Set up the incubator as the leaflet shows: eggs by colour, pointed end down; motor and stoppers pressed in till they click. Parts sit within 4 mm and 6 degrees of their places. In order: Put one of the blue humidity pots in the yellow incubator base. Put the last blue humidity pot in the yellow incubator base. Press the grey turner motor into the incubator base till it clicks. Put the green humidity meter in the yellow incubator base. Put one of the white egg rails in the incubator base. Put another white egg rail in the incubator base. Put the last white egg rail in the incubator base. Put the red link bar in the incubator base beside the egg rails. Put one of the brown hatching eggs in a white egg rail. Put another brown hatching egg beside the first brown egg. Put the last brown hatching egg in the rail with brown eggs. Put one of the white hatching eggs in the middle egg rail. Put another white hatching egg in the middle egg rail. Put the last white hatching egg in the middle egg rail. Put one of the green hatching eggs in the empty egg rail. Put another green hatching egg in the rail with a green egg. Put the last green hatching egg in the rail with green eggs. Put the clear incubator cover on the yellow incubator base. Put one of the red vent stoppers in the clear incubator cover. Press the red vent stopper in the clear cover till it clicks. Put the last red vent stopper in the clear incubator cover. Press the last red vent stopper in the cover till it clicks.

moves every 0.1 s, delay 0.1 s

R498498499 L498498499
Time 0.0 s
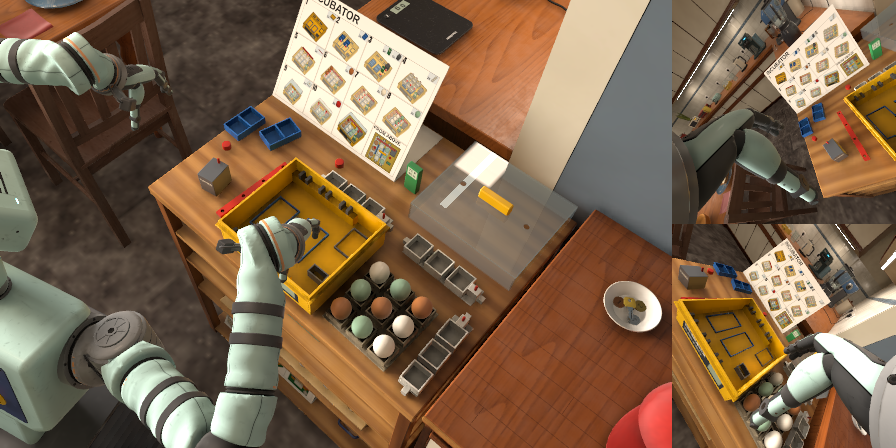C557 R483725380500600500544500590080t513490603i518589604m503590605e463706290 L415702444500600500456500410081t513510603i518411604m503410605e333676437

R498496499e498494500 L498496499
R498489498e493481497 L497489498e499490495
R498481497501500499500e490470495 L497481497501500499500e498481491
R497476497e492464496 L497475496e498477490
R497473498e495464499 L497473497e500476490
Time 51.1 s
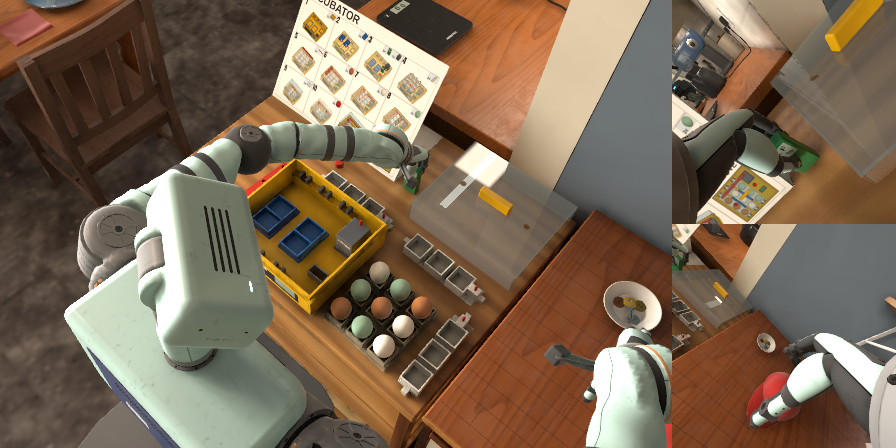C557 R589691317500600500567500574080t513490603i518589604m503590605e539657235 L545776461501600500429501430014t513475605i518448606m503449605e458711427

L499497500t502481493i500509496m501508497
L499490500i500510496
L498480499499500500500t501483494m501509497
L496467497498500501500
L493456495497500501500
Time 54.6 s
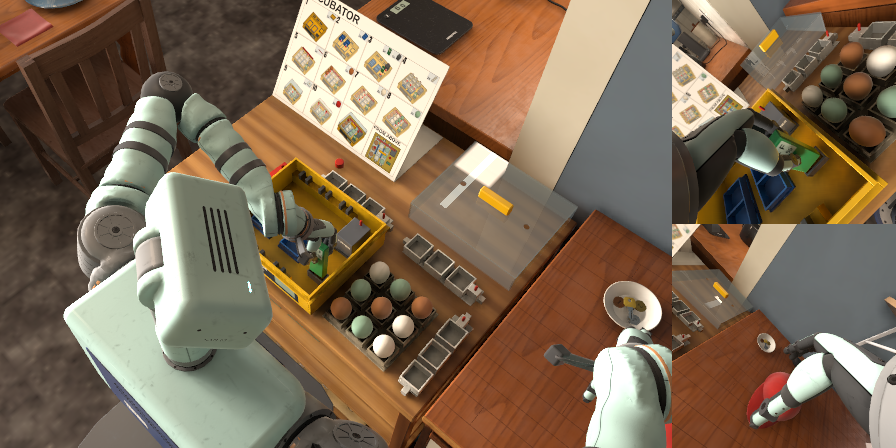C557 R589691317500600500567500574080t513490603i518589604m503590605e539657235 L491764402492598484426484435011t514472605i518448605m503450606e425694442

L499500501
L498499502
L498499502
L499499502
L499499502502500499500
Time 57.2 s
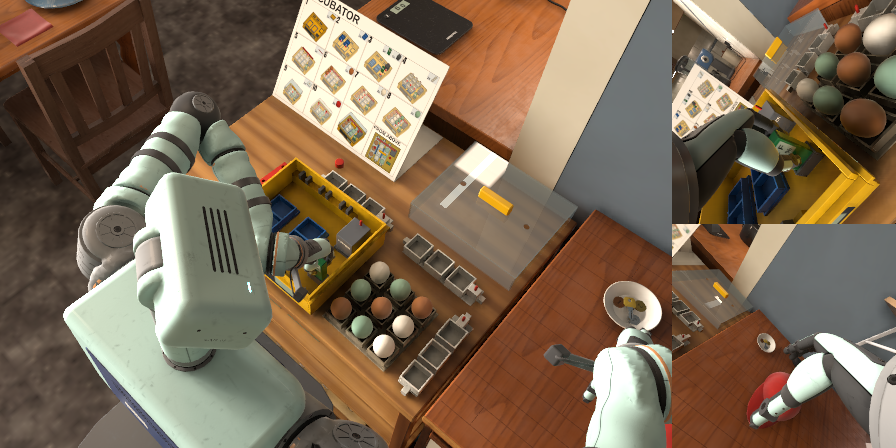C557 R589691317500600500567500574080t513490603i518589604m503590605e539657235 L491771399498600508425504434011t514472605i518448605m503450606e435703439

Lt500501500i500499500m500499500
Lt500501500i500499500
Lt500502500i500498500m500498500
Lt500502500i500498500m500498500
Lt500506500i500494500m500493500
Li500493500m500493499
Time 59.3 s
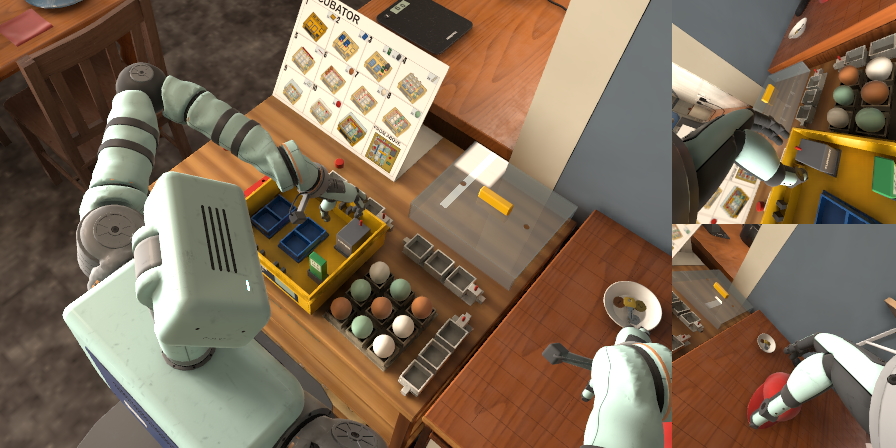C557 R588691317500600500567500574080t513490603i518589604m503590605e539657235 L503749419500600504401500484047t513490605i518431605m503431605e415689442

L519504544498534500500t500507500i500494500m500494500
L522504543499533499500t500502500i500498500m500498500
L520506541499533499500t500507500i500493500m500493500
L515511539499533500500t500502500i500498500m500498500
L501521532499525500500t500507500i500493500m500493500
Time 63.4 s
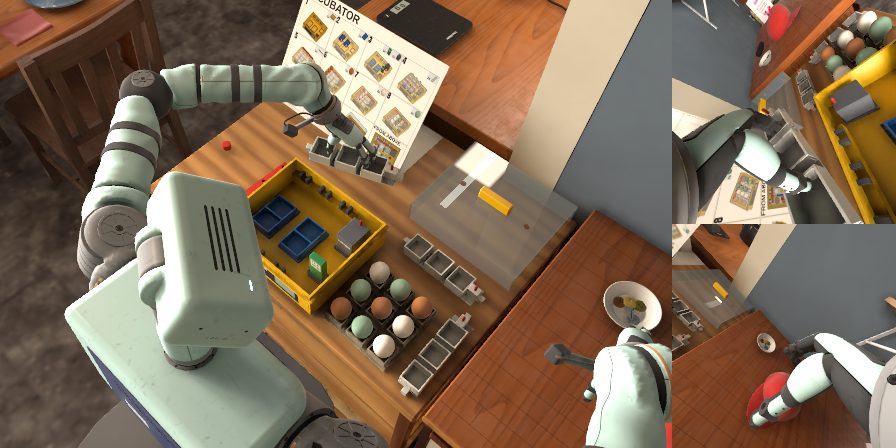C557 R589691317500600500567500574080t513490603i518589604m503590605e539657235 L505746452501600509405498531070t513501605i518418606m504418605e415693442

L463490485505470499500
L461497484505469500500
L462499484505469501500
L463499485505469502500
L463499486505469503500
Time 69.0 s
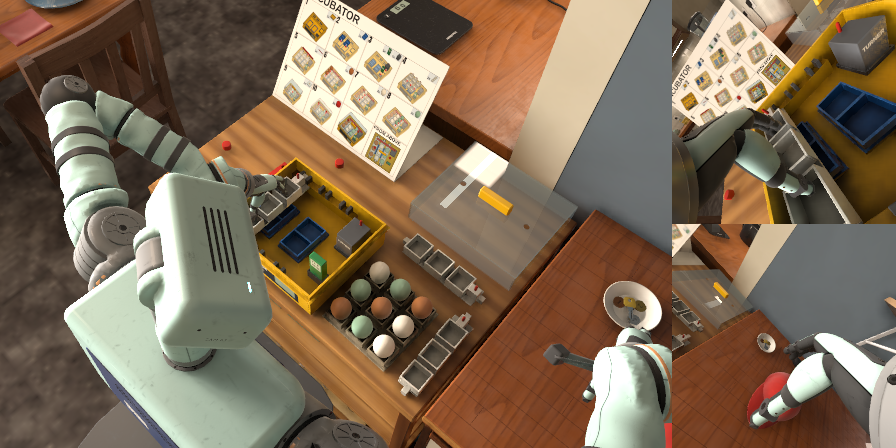C557 R589691317500600500567500574080t513490603i518589604m503590605e539658235 L463770437500600501433501426077t512504604i518414605m503415605e384690436

hold
Lm501500500
Lm501500500
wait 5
L499497500
L499490500
L501482499500502500500
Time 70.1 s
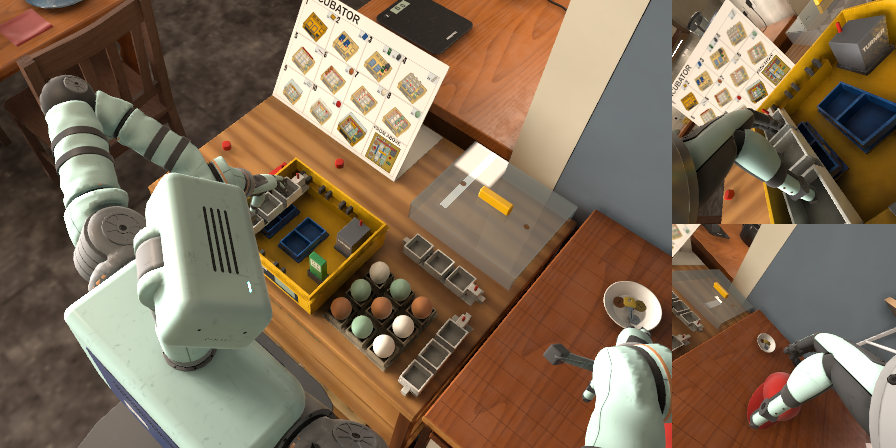C557 R589691317500600500567500574080t513490603i518589604m503590605e539658235 L463770437500600501433501426081t512509603i518412604m504412605e384689436

L511478495501508500500
L522478491501514501500
L530484490501517501500
L535490489501517501500e527498510
L536494488501517501500
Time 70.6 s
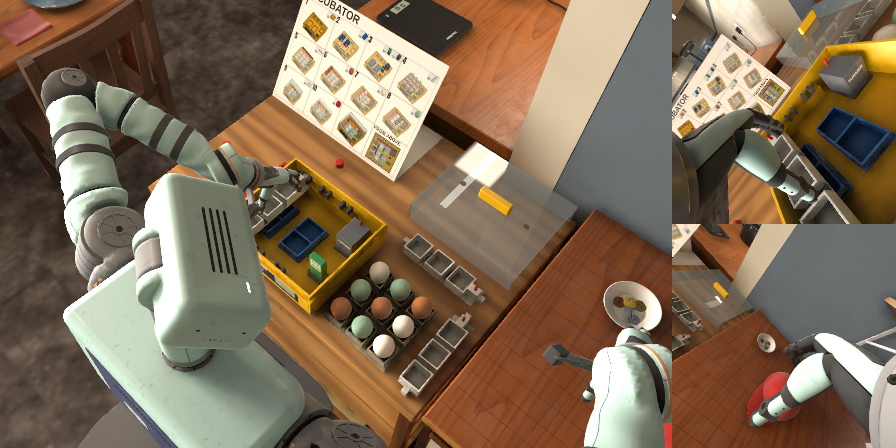C557 R589691317500600500567500574080t513490603i518589604m503590605e539658235 L474760434499600503418501443081t512509603i518412604m504412605e391686438

L536496488501517500500
L536497487501517500500
L536498487501517500500
L536498488501517500500
L536498488502517500500
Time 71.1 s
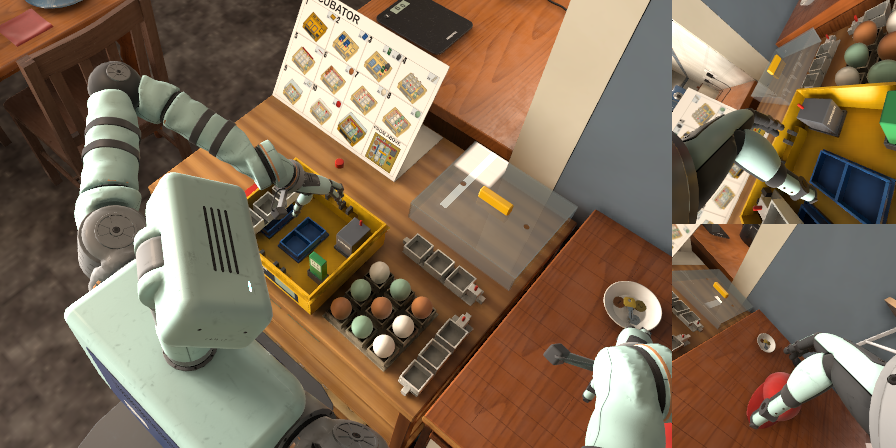C557 R589691317500600500567500574080t513490603i518589604m503590605e539658235 L492759428499600505405500469081t512509603i518412604m504412605e406687441

L536498488502517499500e534499501
L536499488501517499500
L536498488501516499500
L535498488502516499500
L535499488502517499500
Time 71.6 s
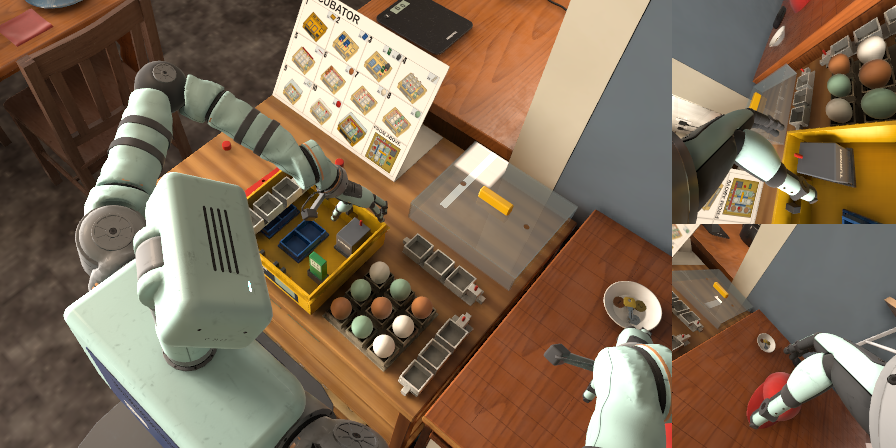C557 R589691317500600500567500574080t513490603i518589604m503590605e539657235 L513759421500600508400500501081t512509603i518412604m504412605e425687441

L535498488502517499500
L535498488501516499500m500499500
L536499488501516499500
L535501489502517499500
L534504489502517499500
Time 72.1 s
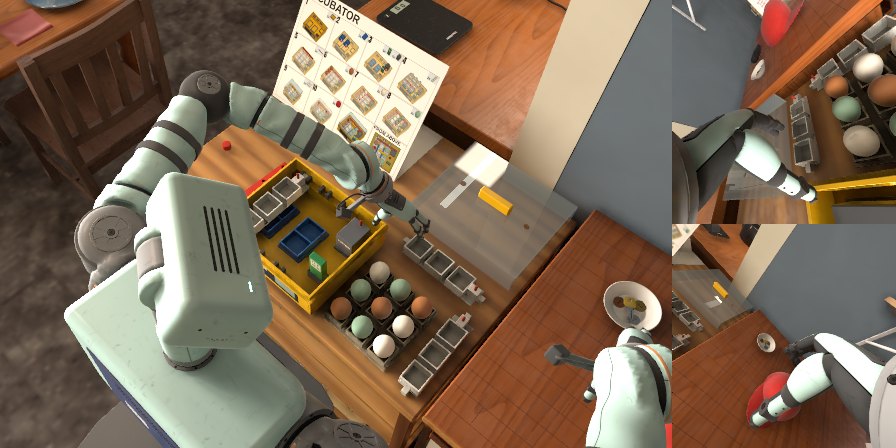C557 R589691317500600500567500574080t513490603i518589604m503590605e539657235 L536759414504599510407500536081t512509603i518412604m504411605e448691435

L534507489502517499500
L532512490502517498500m500501500
L525518492501516498500t500501500m500500499
L517523494501514499500m500499500
L508521497502510499500m500499500
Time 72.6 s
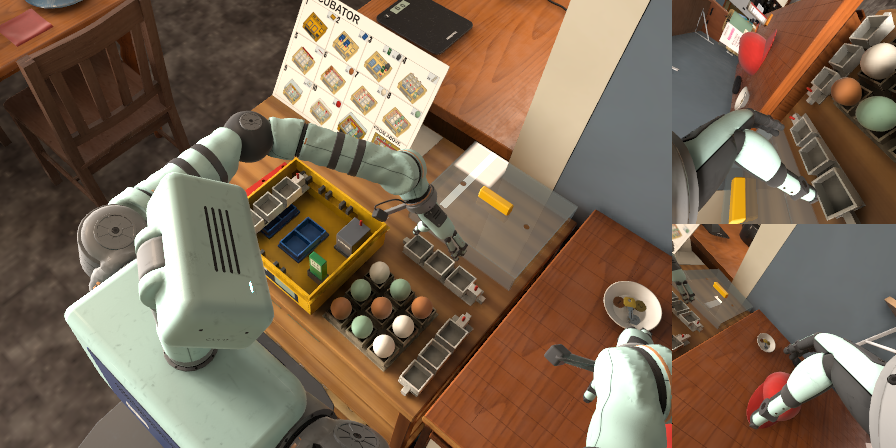C557 R589691317500600500567500574080t513490603i518589604m503590605e539657235 L553765408508599510421500561081t512510603i518412604m504412605e461704426

L501515499501507499500
L498507499
L497501500501501499500
hold
hold
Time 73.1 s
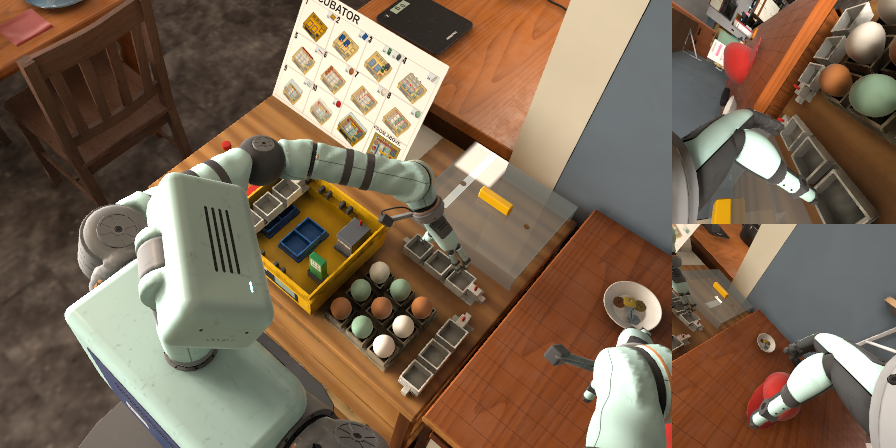C557 R589691317500600500567500574080t513490603i518589604m503590605e539657235 L555772407510599510429500570081t512510603i518412604m504410605e465712421

hold
L499505501
L499512501
L498517500
L498518500
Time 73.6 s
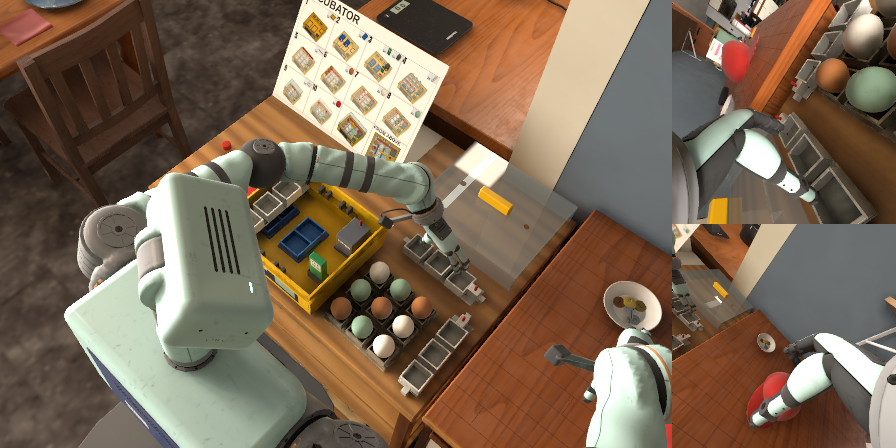C557 R589691317500600500567500574080t513490603i518589604m503590605e539657235 L555776408511599511429500570081t512510603i518412604m504410605e465715420

L498514500
L499509500t500498501i500506501m500503500
L499504500t500492501i500508501m500508500
Lt500488501m500512500
Lt500489501i500505500m500510500
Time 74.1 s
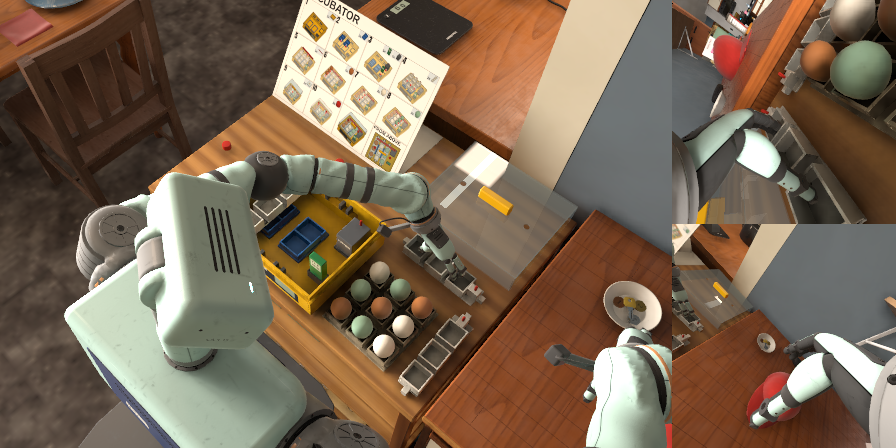C557 R589691317500600500567500574080t513490603i518589604m503590605e539657235 L555783408511599511429500570081t512508604i518417605m504414605e466719418

Lt501501500i500501500m499500500
Lt501495502i500506501m500502500
Lt500489502i500511501m500505500
Lt500481503i500514501m500507500
L498497500
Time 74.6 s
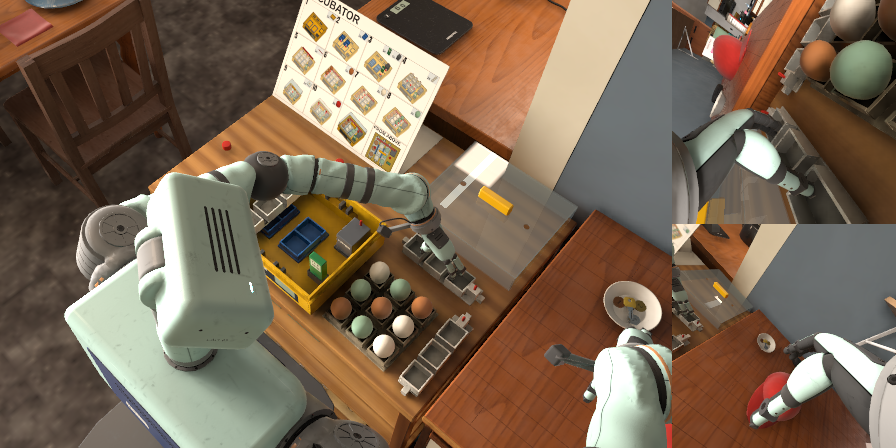C557 R589691317500600500567500574080t513490603i518589604m503590605e539657235 L555783408511599511429500570073t513505605i518420605m503419605e466719418

L498489499500498499500t500480502i499514501m500507500
L498479499500494499500t500481502m500508500e497481511
L499465500502487499500i499515501
L498453500503481498500
L491449500504478498500
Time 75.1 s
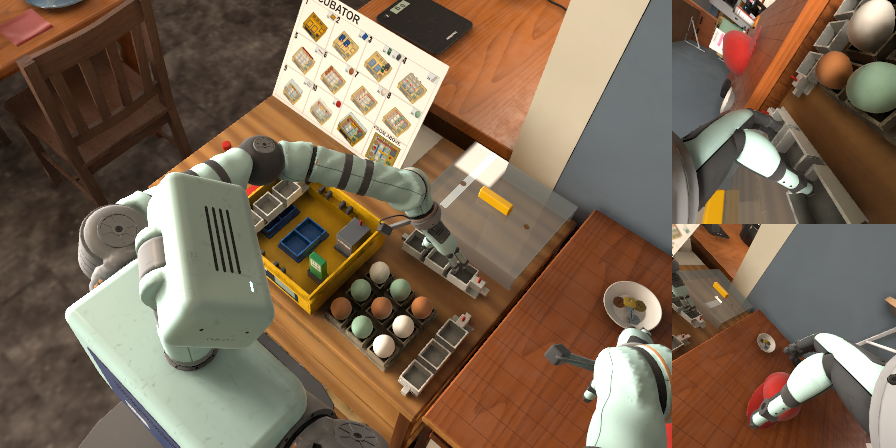C557 R589691317500600500567500574080t513490603i518589604m503590605e539657235 L555774408510599513422500562071t512503605i518420605m503420605e464710423

L481452502504476499500
L467465505503475499500
L455480508503475500500
L449491511504475500500
L448497512504475500500
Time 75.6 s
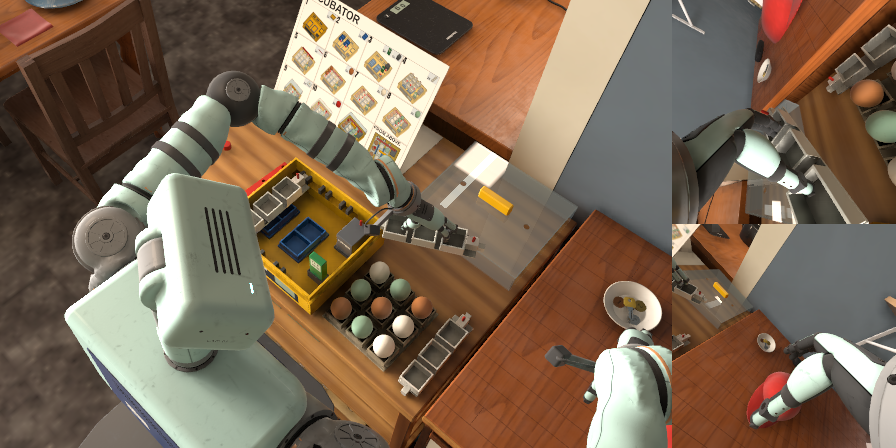C557 R589691317500600500567500574080t513490603i518589604m503590605e539657235 L542754410505597525402499522071t512504605i518420606m503420605e455679429

L448499511504476501500
L448499511505476502500
L449499511505475502500
L449499511504475503500
L448499511504475504500
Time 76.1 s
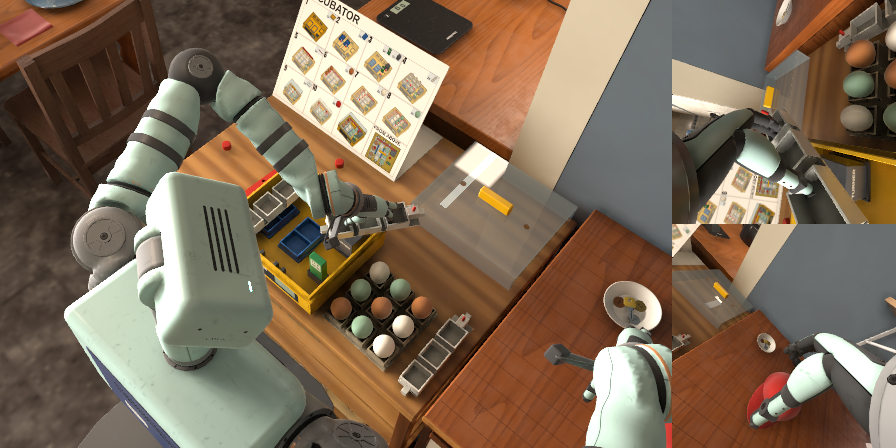C557 R589691317500600500567500574080t513490603i518589604m503590605e539657235 L511753418490594531404500471071t512504605i518420606m503420605e439672435

L448500512504475504500t499482502e490487499
L448500512504475504500
L450501512504476504500
L457505510503481504500
L465510508502487504500
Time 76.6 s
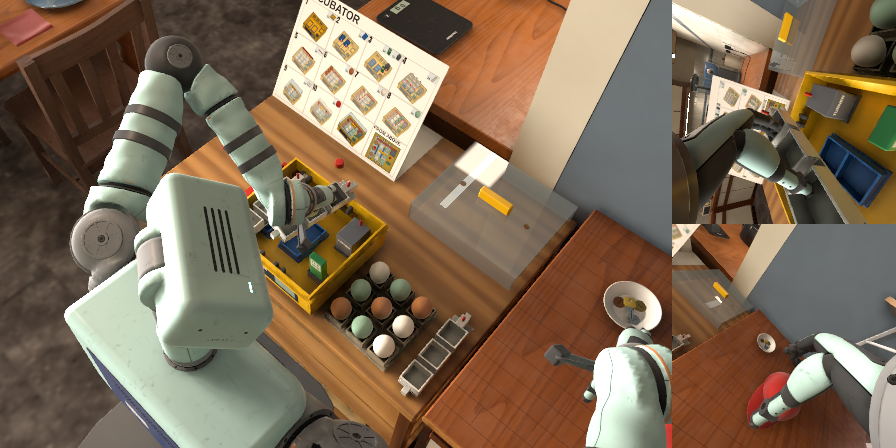C557 R589691317500600500567500574080t513490603i518589604m503590605e539658235 L485754424474592529424498435071t512504605i518420606m503420605e433668435

L478513505
L490512502501498502500
L497507501
L499501500
hold
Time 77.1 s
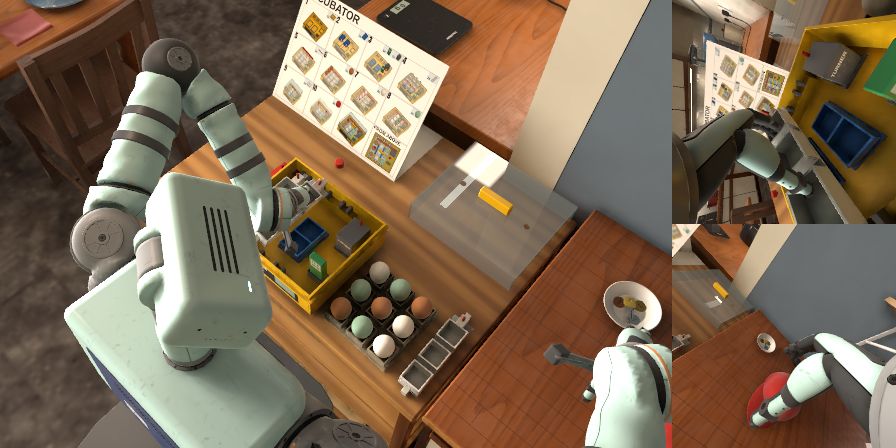C557 R589691317500600500567500574080t513490603i518589604m503590605e539658235 L475760426467590527432497426071t512504605i518420606m503420605e432671437

hold
hold
hold
hold
L499503500
L499508500501500499500
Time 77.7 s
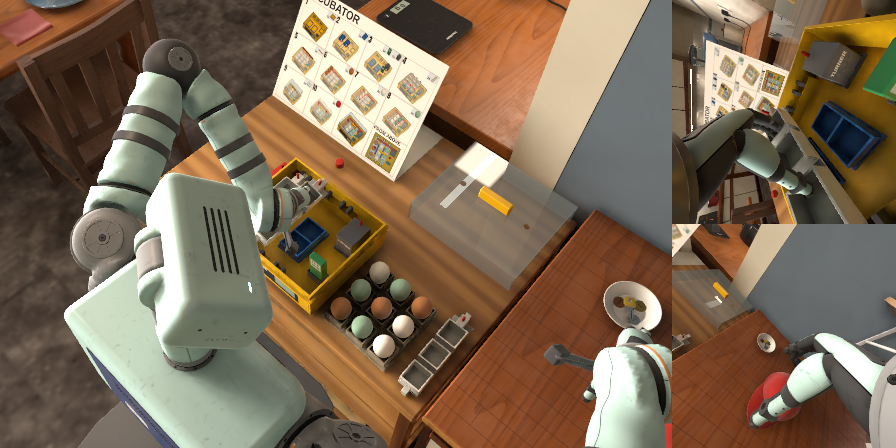C557 R589691317500600500567500574080t513490603i518589604m503590605e539658235 L475760426467590527432497426071t512504605i518420606m503420605e432671436

L499509500
L499509499
L499506499
L499503500t501483502
L499501501
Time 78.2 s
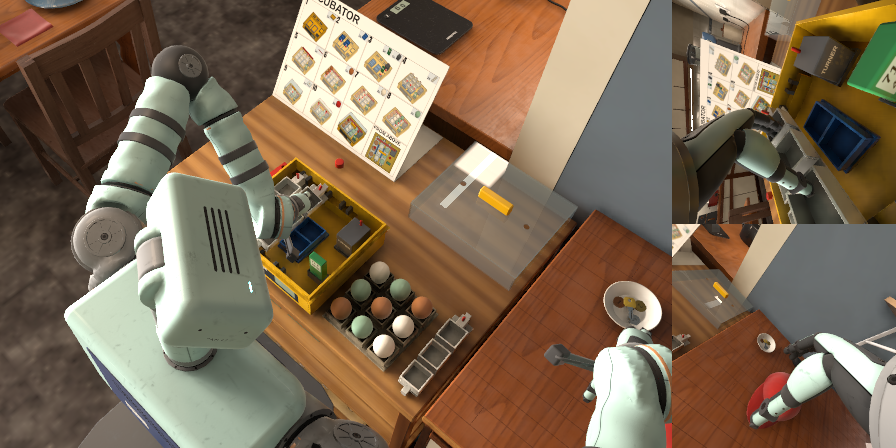C557 R589691317500600500567500574080t513490603i518589604m503590605e539658235 L475765426467590528432498426071t512504605i518420606m503420605e435675437

L500500501
L500500501
L500501501501500499500
L499501500
L499501499502500499500
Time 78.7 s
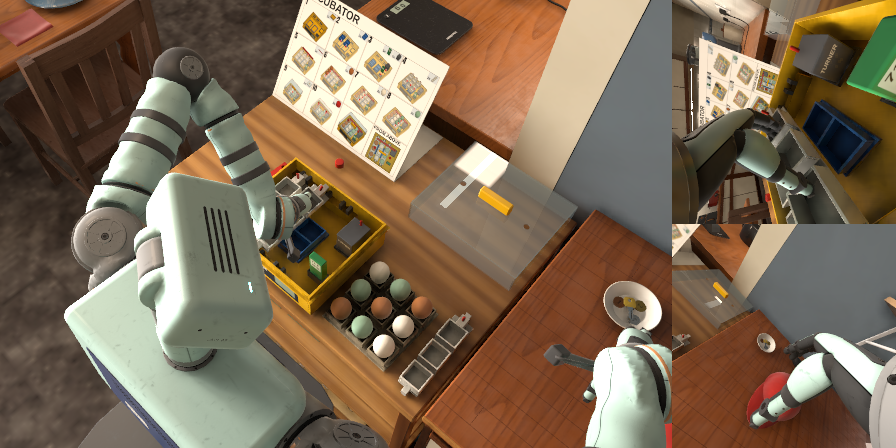C557 R589691317500600500567500574080t513490603i518589604m503590605e539658235 L476766427468590529432499426071t512504605i518421606m503420605e435676437

L499500498
L499499498500500499500
L500499498
L500499498499500499500
L498499500495500494500
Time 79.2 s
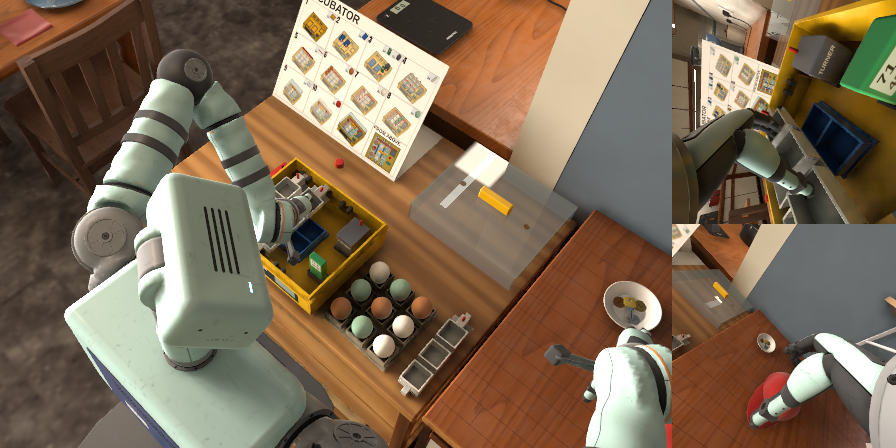C557 R589691317500600500567500574080t513490603i518589604m503590605e539658235 L476767426469590529432501426071t512504605i518421606m503420605e436677437

L495500503490500488500
L493502504487500486500
L492503504488500486500
L495504503493500491500
L498505501
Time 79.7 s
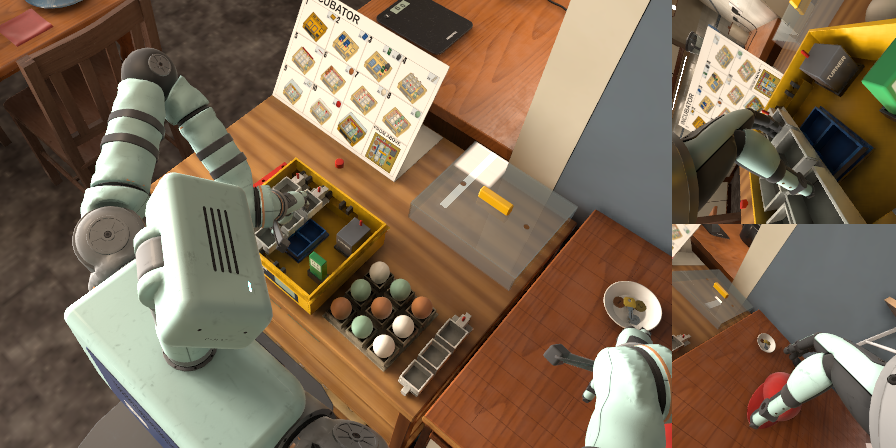C557 R589691317500600500567500574080t513490603i518589604m503590605e539658235 L475768427487598513433501426071t512504605i517421606m503420605e418679441

L499504499
L499502499e503501500
Le502499500
hold
hold
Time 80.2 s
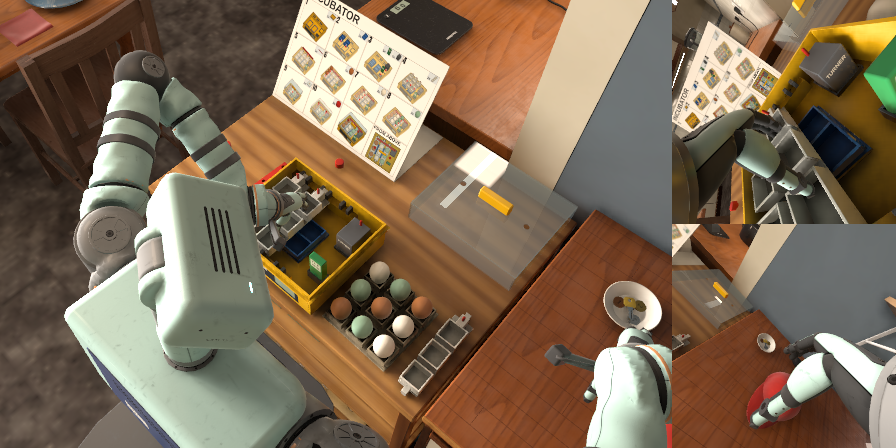C557 R589691317500600500567500574080t513490603i518589604m503590605e539658235 L475770427489599511433501426071t512504605i518421606m503420605e417681441

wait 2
Lt501487502i500511500m500505500
Lt500496501i500504500m500502500
Lt500501500i500499500m500499500
Lt500501500i500499500m500499500
Lt500501500i500498501m500498500
Lt500501500i500498501m500498500
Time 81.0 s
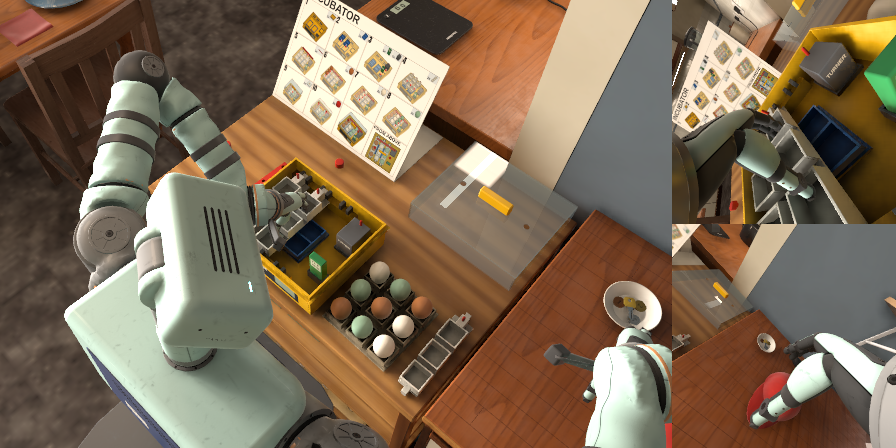C557 R589691317500600500567500574080t513490603i518589604m503590605e539658235 L475770427489599511433501426076t511507604i518419605m503419605e417681441

Lt500502499i500497500m500496500
Lm500497500
hold
Lt501500500
Lt500499501
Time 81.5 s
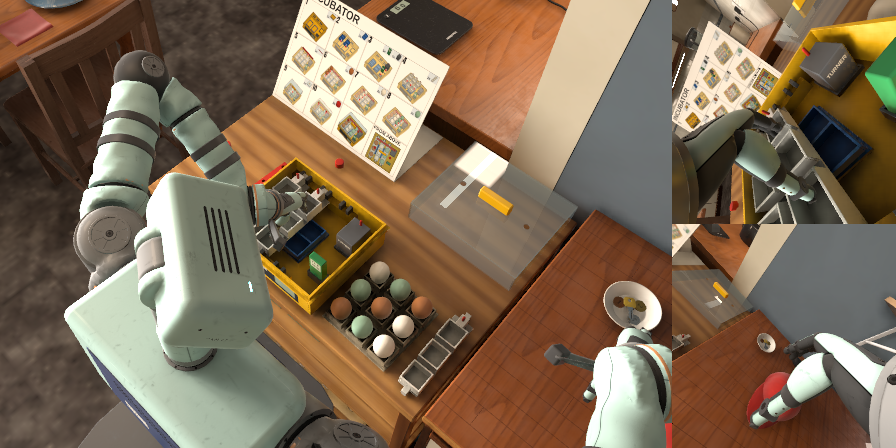C557 R589691317500600500567500574080t513490603i518589604m503590605e539658235 L475770427490599511433501426081t511509603i518416606m503415605e417681441

hold
hold
hold
L498498500499500500500
L498491500
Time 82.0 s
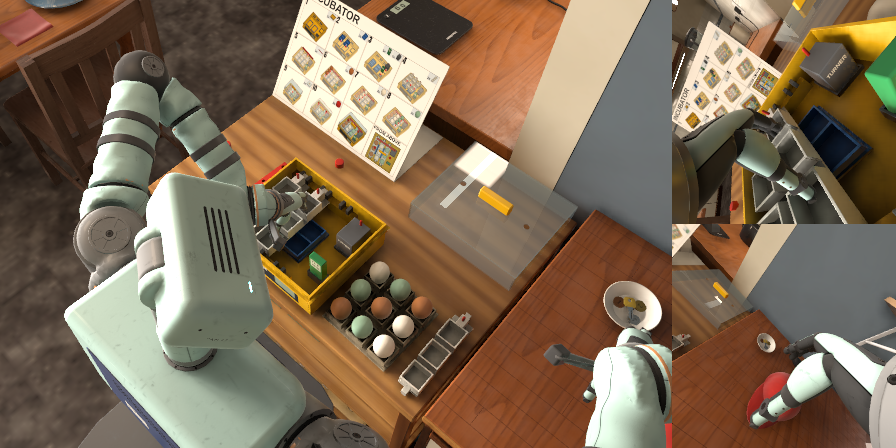C557 R589691317500600500567500574080t513490603i518589604m503590605e539658235 L475770427490599511433501426081t512508604i518416606m503415605e417681441

L499482500t500499500i499499499
L504469503498500498500i499498498
L510461507497500496500i500495498m500497500e484474492
L520466514496500495500t501501500e491478493
L530474521495500495500
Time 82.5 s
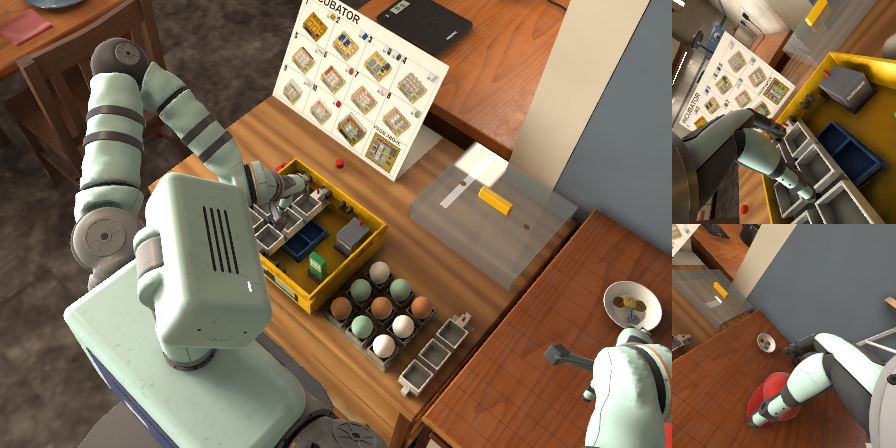C557 R589691317500600500567500574080t513490603i518589604m503590605e539658235 L478756430493600507433501426080t512508604i517418606m503413605e410672439

L531484522496501496500
L528492520497501497500
L520497514498500497500i500496499
L512498509499500497500
L505499504
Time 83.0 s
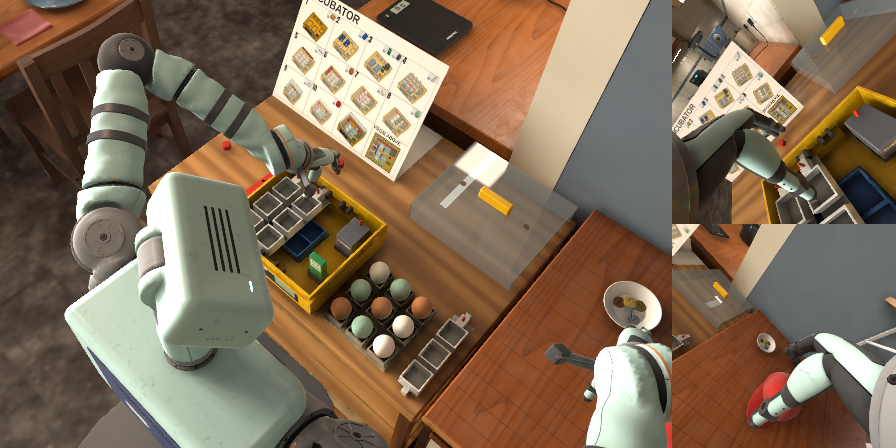C557 R589691317500600500567500574080t513490603i518589604m503590605e539658235 L493751439499600500432499426081t512509604i517415606m503412605e414669438

hold
Li500499500
hold
B499500500
B492505500
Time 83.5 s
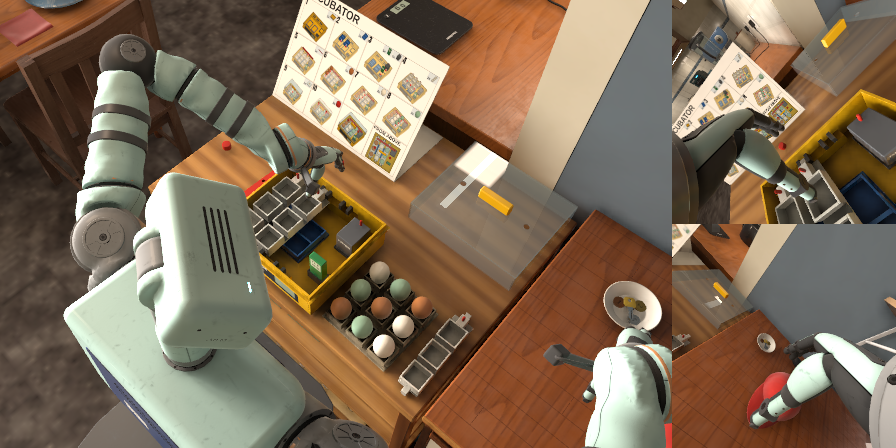C557 R589691317500600500567500574080t513490603i518589604m503590605e539658235 L494751440500600500432500426081t512509604i517413605m503412605e415670438

B480514499
B470522499
B465525499
L492497499 B468522499
B478515499
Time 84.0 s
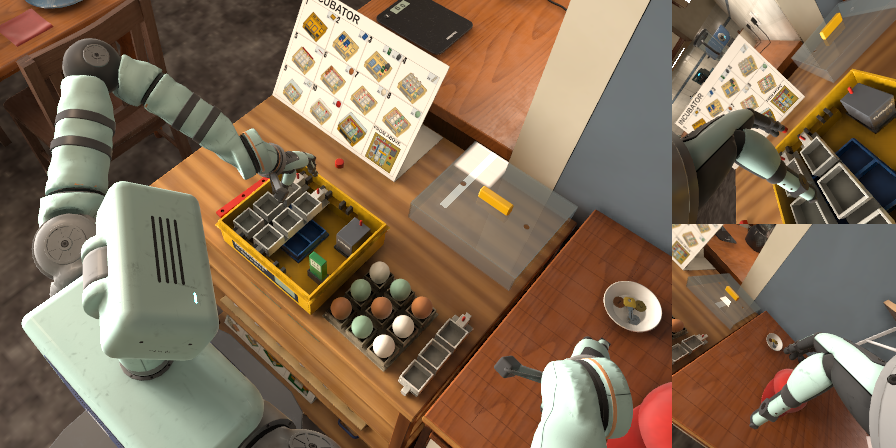C557 R571690313501600500568499574080t513490603i518589604m503590605e524657231 L477750436501600500432501427081t512509604i517413605m503412605e400670435

hold
hold
hold
hold
hold
